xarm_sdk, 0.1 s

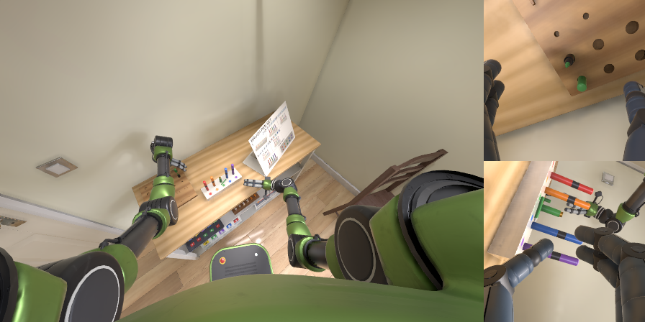R 493 -99 90, 27 96 -1, -42 12 90, 22, tips 0 -20 145, 12 19 147, -12 19 147. L 635 319 111, -3 -15 -99, 13 98 -15, 126, tips 0 73 147, 12 -71 147, -12 -71 147. Base. Camera 103 -10 939, 53 -8 -84, -15 -99 0
right.set_servo_cartesian([492.9, -99.2, 90.5, 90.3, 25.6, 164.7])
right.set_gripper_position(148)
right.move_thumb(0.0, -20.0, 145.4)
right.move_index(11.5, 19.0, 146.9)
right.move_middle(-11.5, 19.1, 146.9)
left.set_servo_cartesian([635.5, 319.2, 111.4, -171.2, -0.6, 172.5])
left.set_gripper_position(850)
left.move_thumb(0.0, 73.0, 146.7)
left.move_index(11.5, -71.3, 147.3)
left.move_middle(-11.5, -71.5, 147.4)
base.move(0.0, 0.0, 0.0)

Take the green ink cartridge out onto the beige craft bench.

right.set_servo_cartesian([492.8, -99.3, 90.4, 90.3, 25.6, 164.7])
right.set_gripper_position(147)
right.move_thumb(0.0, -20.3, 145.5)
right.move_index(11.5, 19.1, 146.8)
right.move_middle(-11.5, 18.5, 146.9)
left.set_servo_cartesian([635.4, 318.9, 112.4, -171.2, -0.6, 172.5])
left.move_thumb(0.0, 72.8, 145.9)
left.move_index(11.5, -71.4, 146.7)
left.move_middle(-11.5, -71.7, 146.8)
base.move(-0.1, -0.2, 0.0)
